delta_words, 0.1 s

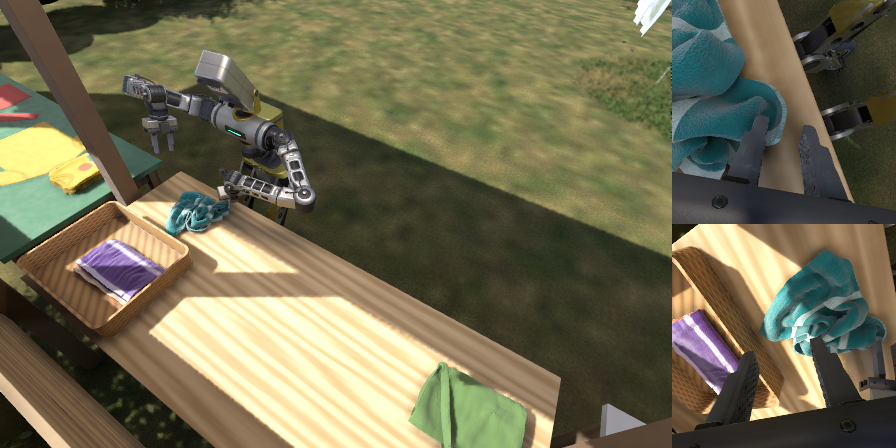R -637 851 1104, -7 95 -30, 69 26 68, 45. L -412 1087 1065, -30 89 35, 89 13 44, 28. Base. Camera 1936, 4 75 66, 100 -6 0

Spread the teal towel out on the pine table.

R right 0 L left 1 down 6 away 1 tipnear 1 ccw 1 tipright 2 open 3 B500500500
